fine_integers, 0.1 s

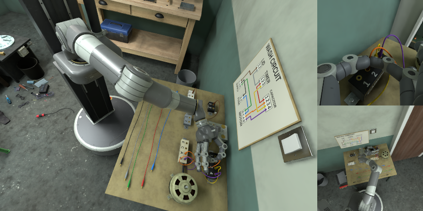R 856 156 73, 89 -40 -23, -39 -92 7, 0, tips 0 -12 160, 30 95 176, 0 7 162, -30 95 176. Base. Camera 706 -200 760, -31 45 -84, 71 70 11
85630,15601,7323,22181,-3917,17213,0,0,-1166,15955,3034,9485,17649,0,685,16193,-3034,9514,17617,0,0,0

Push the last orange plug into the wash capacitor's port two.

85301,15818,7463,22239,-3906,17158,51,0,-1565,15653,3034,11726,16281,0,1137,15791,-3034,11735,16298,-10,0,-1
